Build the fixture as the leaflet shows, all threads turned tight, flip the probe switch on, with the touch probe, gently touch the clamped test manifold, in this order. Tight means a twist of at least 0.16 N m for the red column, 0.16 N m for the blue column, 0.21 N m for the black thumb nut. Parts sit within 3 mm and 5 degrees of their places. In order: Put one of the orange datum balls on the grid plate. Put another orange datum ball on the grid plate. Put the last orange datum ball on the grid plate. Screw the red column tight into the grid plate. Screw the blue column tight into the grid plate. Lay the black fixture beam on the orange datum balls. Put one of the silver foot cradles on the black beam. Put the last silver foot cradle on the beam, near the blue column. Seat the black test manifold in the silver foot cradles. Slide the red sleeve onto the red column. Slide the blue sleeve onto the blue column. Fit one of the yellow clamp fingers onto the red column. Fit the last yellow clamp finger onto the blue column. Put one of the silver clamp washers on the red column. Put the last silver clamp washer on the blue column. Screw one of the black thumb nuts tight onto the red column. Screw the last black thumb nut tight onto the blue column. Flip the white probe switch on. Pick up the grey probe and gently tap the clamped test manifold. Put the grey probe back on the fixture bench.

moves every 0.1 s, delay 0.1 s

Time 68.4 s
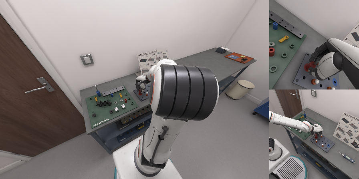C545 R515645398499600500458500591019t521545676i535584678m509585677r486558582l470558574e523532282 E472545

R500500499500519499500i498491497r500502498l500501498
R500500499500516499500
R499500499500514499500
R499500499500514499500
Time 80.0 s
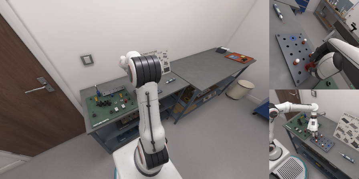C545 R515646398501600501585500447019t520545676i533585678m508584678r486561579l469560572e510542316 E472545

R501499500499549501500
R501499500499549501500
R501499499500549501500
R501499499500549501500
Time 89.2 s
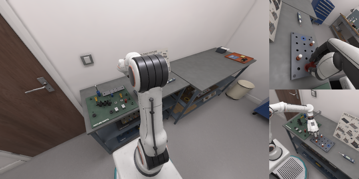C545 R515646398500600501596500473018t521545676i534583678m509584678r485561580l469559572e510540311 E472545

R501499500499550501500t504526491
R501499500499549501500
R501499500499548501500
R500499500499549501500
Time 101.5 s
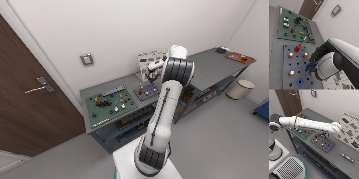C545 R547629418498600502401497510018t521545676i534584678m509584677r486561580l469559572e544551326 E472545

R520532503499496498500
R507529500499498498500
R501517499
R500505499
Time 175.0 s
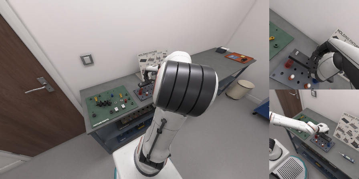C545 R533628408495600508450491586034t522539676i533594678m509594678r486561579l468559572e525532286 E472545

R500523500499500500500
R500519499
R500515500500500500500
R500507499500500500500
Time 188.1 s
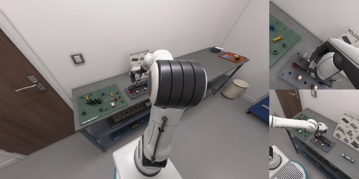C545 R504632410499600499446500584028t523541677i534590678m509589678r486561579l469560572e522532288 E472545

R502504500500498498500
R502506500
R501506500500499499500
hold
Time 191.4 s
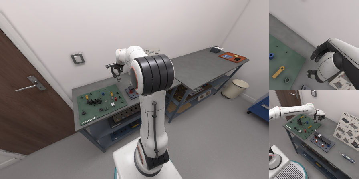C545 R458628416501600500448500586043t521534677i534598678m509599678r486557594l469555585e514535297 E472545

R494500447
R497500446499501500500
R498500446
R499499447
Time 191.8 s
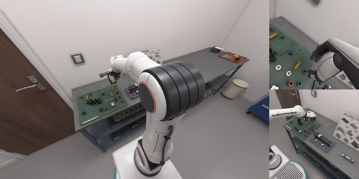C545 R456628393500600501450499587043t521534677i534598678m509599678r486557594l469555585e520531278 E472545

R499500447498500500500
R499503448
R499513454
R499524462498501500500
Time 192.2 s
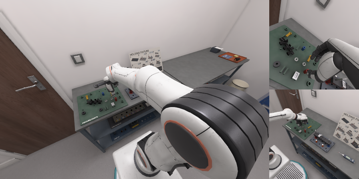C545 R455630371500600502450498587043t521534677i534598678m509599678r486557594l469555585e530532263 E472545

R499530476
R500529489
R501519497
hold
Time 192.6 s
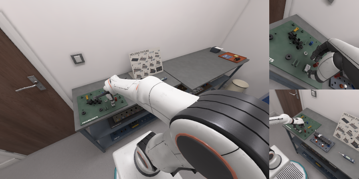C545 R455641365500600500451500587043t521534677i534598678m509599678r486557594l469555585e531533263 E472545

hold
hold
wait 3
R501500501
hold
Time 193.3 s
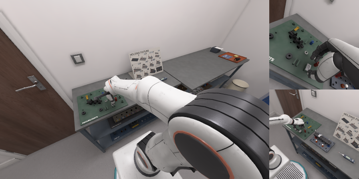C545 R455642365500600500451500587043t521534677i534598678m509599678r486557594l469555585e530532263 E472545

hold
R500499500
hold
R501505500
R502516499
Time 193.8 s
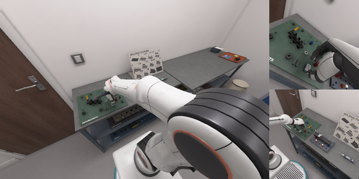C545 R455642365500600500451500587043t521534677i534598678m509599678r486557594l469555585e530532264 E472545

R501524499
R501523500
R501516499
R501507499501500500500
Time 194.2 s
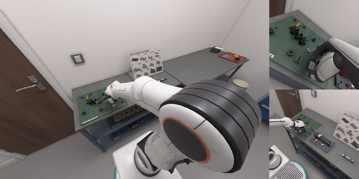C545 R455652365500600500451500587043t521534677i534598678m509599678r486557594l469555585e527532268 E472545

hold
hold
Rt500505500i500494500m500495500
hold
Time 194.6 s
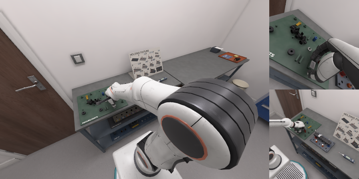C545 R455652365500600500451500587043t521534677i534598678m509599678r486557594l469555585e527532268 E472545

Rt500505500i500494500
Rt500505500i500494500m500495500
Rt500504500i500494500
Rt499500500i500499500m500495500
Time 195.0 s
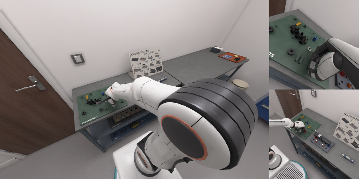C545 R455652365500600500451500587030t521540677i534591679m509592678r486557594l469555585e527532268 E472545

Rt500502499i500497499m500499500
Rt501507498i499496498m500499499r500500498l501500498
Rt501512497i499494498m500497498r500500496l501501496
Rt501513497i499494498m500496498r500500496
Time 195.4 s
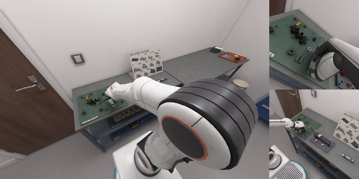C545 R455652365500600500451500587028t521541676i534589678m509591678r486557592l470556583e527532268 E472545

Rr500500496l501501496
Rr500500496l501501496
Rr500500496
Rr500501496l500501497
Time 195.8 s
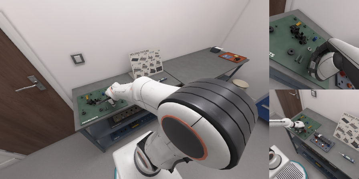C545 R455652365500600500451500587027t521541676i534589678m509591677r486557587l470557578e527532268 E472545

Rr500501496l500501497
R500492501
R500479501r499501496l500501497
R502467503
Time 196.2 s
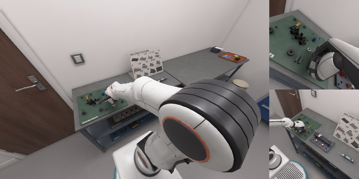C545 R455650365500600500451500587027t521541676i534589678m509591677r486558583l470558575e527532268 E472545

R504460509
R507462520t502511498r500502498l500501499
R511471533
R515482543
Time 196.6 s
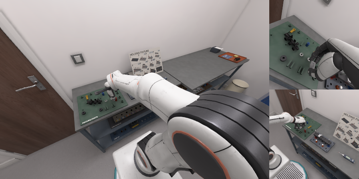C545 R457634371500600501451499587027t521541677i534589678m509591677r486559580l469559573e530532263 E472545

R518491548500501499500t502511497r499502499
R519497550
R519499550500501500500
R521499550501501500500
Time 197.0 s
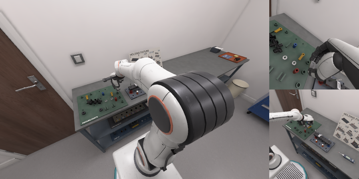C545 R465631392500600499451501587027t522542676i534589678m509591677r485561579l469560572e523531274 E472545

R524498549
R529498545502502500500
R534497541
R539497533501502500500
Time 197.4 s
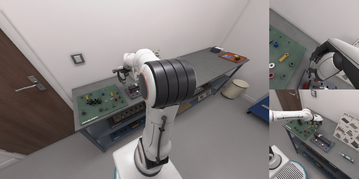C545 R476630412500600499453501588027t522542676i534589678m509591677r485561579l469560572e518533289 E472545

R546497524
R551498513501501499500
R552497502501502499500
R552497494
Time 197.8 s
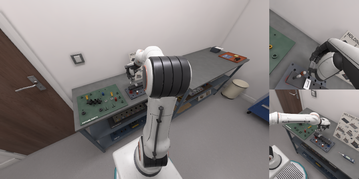C545 R496629422500600499454501589027t522542676i534589678m509591677r485561579l469560572e520534297 E472545

R553497491
R545501492500501499500
R530509495
R516511497
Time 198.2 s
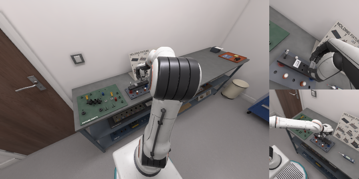C545 R517630419500600500456500590027t522542676i534589678m509591677r485561579l469560572e524533294 E472545

R506506498
hold
hold
hold
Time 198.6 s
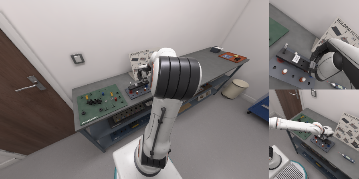C545 R520632419501600499456501590027t522542676i534589678m509591677r485561579l469560572e525534295 E472545

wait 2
R499499499
hold
R500499498
hold
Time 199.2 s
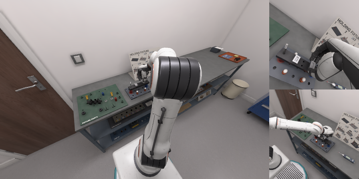C545 R519632419501600499456501590027t522542676i534589678m509591677r485561579l469560572e525534295 E472545

hold
R501503499500499500500
R501506499
R501506499
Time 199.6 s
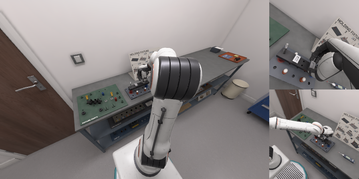C545 R520632418501600499455501589027t522542676i534589678m509591677r485561579l469560572e525534295 E472545

R500504499
hold
hold
hold
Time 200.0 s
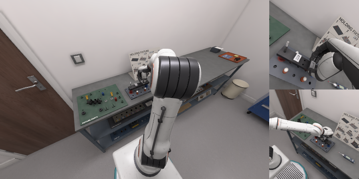C545 R520635418501600499455501589027t522542676i534590678m509591677r485561579l469560572e525534296 E472545

R501501499
R501503499
hold
hold
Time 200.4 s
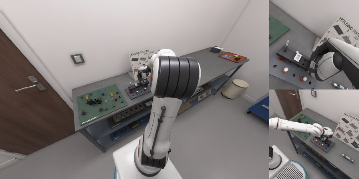C545 R520636418501600499455501589027t522542676i534590678m509591677r485561579l469560572e525534296 E472545

hold
R500500499500499500500t501505499i499496499m500498499
Rt500499500i500499500m500499500
R500499499i500501500m500501500
R500497499t500499500i500502500m500502500
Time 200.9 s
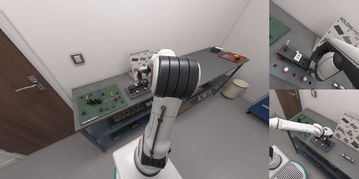C545 R520636418501600499454501589029t522540676i534590678m509591678r485561579l469560572e525534296 E472545

R499486499500501500500t500498500i500502500m500503500
R497473498t500501500i500499500m500499500
R489465494500501500500t500495500i500506500m500505500r500499501l500499501
R478466489500502501500t500490500i500512500m500510500r500498506l501497504
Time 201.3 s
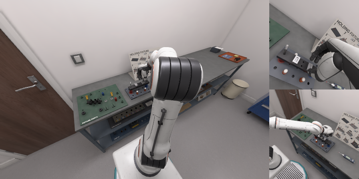C545 R519628418501600500455501589032t521540676i534592678m509593678r485561579l469560572e524533294 E472545

R466475485501503501500t500488500i500514500m500513500r500498505l502496506
R458487481501504500500r500498509l501499506
R454496478501504500500t500496500r500500506l500499503
R453499478501504501500r500500505l500500502
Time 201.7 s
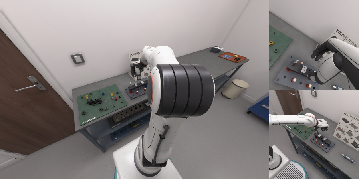C545 R503619411500600501460499592057t521528676i534606678m509606678r486558587l469557579e522532283 E472545

R452500478501504502500r500500503l500500502
R452499478501504502500r500500503l501500502
R452499478501504501500l501500502
R453499478501504501500r500499502l501500502
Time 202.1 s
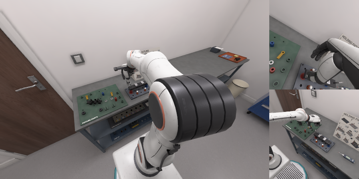C545 R482619401499600503466497594058t521527677i534606678m509606678r486558592l469556581e522531273 E472545

R452500478501504502500l500500502
R453500478501504502500r500499501l500500502
R453500478500504502500
R453499479500504502500l501499501
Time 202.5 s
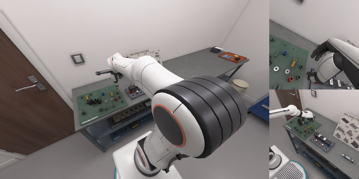C545 R458619391498600505473494596058t521527677i534606678m509606678r486557594l469556584e524531271 E472545

R452500479501504502500
R452500478501504502500
R453501478500504502500
R454502479500504502500
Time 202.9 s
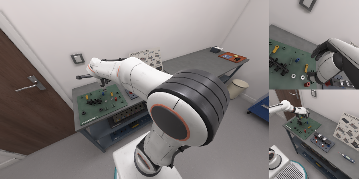C545 R437619382497600508480492598058t521527677i534606678m509606678r486557594l470555584e522531275 E472545

R458511481500504502500
R463521483501503502500
R476533488500502501500
R488539494
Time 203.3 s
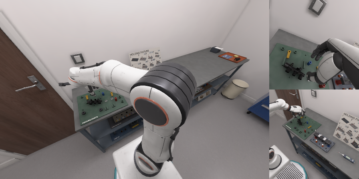C545 R422626375496599509485490598058t521527677i534606678m509606678r486557594l470555584e515532280 E472545

R497537498
R501530499
R502516499
R502506500500500501500
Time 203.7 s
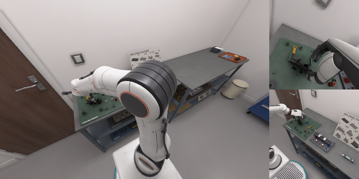C545 R419641374496600508486491599058t521527677i534606678m509606678r486557594l470555584e508533285 E472545

hold
hold
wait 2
R502499500
hold
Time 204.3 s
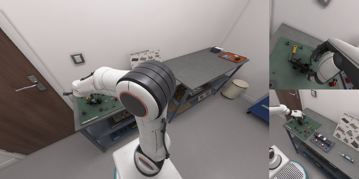C545 R419641374495600508486491599058t521527677i534606678m509606678r486557594l470555584e508533285 E472545

R502499500
hold
R501499500
hold
R501504500
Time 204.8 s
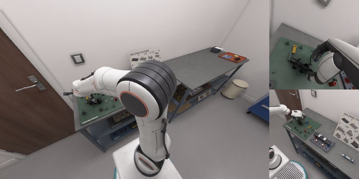C545 R420641374495600508486491599058t521527677i534606678m509606678r486557594l470555584e508533285 E472545

R501512500
R501518500
R501518500
R502517500501501500500
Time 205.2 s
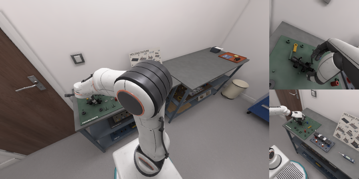C545 R420647374495600508486491599058t521527677i534606678m509606678r486557594l470555584e505534287 E472545

R502516500
R501512499500500501500
R501505500
hold
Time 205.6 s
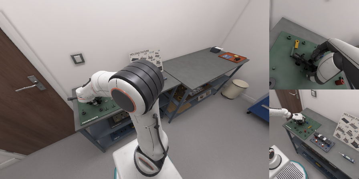C545 R420653374495599509487490599058t521527677i534606678m509606677r486557594l470555584e503534288 E472545

hold
Rt500505500i499494500m500497501
hold
R501501499i500494500m500496501
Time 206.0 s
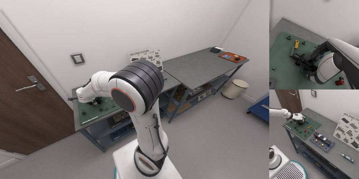C545 R420653375495599509486490599052t521530677i533602678m509605678r486557594l470555584e503534288 E472545

Rt500504500i500494500m500495500
Rt500504500i500494500m500495500
Rt500504500i500494500m500495500
Rt500504500i500499499m500496500
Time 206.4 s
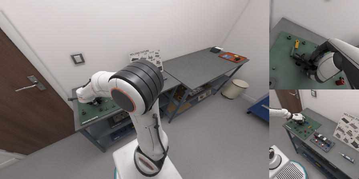C545 R420653374495599509486490599043t522534677i534597679m509600677r486557594l470555584e503534288 E472545

Rt500499500m500496500
Rm500495500
Rt500503499i500497500m499500500
Rt500508499i500496500m500500499r500500497l500501498
Rt500509499m500499499r500500496l501501496
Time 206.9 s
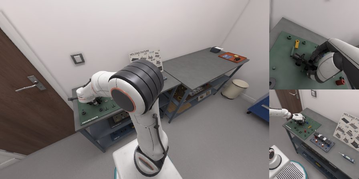C545 R420653374495599509486491599042t522533677i534596678m509596678r486557594l470555584e503534288 E472545

Ri499496499r500500496
Rm500497500r500500496l501501496
Rt500507499i499495499r500500496l501501497
Rm500497499r500501496l501501497
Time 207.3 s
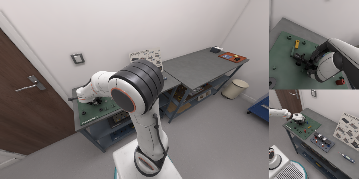C545 R420653374495599509486491599039t521536677i534596678m509597678r486557589l470557579e503534288 E472545

Rr500501496l500501497
R501492500
R501479500r500501496l500501497
R501466500
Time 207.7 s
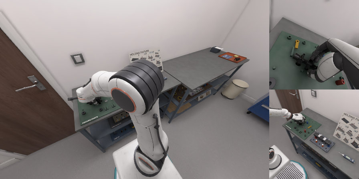C545 R420652374495599509486491599038t521536677i534595678m509597678r486558585l470558576e504534288 E472545

R501459500t500505499i500498500m500497500r499501497l500501498
R500455500r499502498
R500453500m500496499
R501454501t500503499i500498500m500497499r500502499
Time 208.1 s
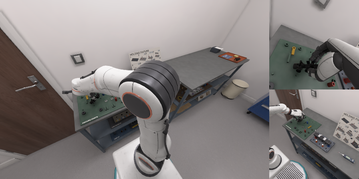C545 R420635374495599509487490599029t522542676i533590677m509595678r486559581l469559574e510532283 E472545

R503455502t500502500m500497500
R511457505500499499500t500500501i500497500m500497501r500497513l501496511
R523461510500497500500i500497501m500497501
R535472515499496500500t500501501m500496500
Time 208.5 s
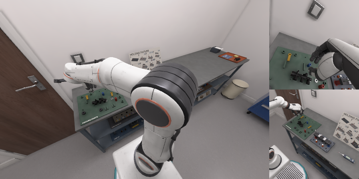C545 R422616375495599509486490599023t522545675i533588677m509591677r486559583l469558575e517531279 E472545

R539485517500496500500t500503500i500496500m500495500
R525496510t500504500i500494499m500495500
Rt500504500m500496500
R500500500i500496500m500495500
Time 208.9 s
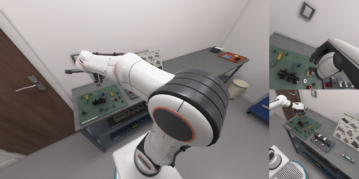C545 R435608381494599508481491598015t522547676i533582678m509585678r486557594l470555584e524531273 E472545

Rt500503500i500497500m500495500
R501499500500500500500t499503500i500497500m500495500
Rt499504500i500496500m500495500
Rt500504500i500496500m500495500
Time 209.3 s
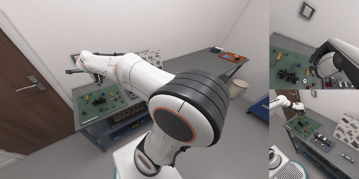C545 R435608381495599509481491598007t522551676i533579678m509580678r486557594l470555584e524531274 E472545

Rt500504500i500496500m500495500
R499504498t500495500i500508500m500508500
R494514494500498498500t500489500i500516501m500515500
R488526490501497496500t500483500i500518500m500519500
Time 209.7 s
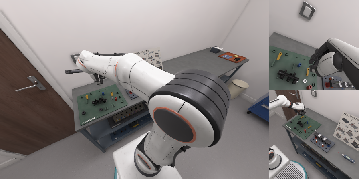C545 R435609381495599509481491598000t521554676i534576678m509576678r486557594l470555584e524531274 E472545

R483536487501497494500t500482500i500518500m500519500
R481542484501496493500t500485500i500514500m500514500
R480544483501495493500t500491500
R482541485501496494500
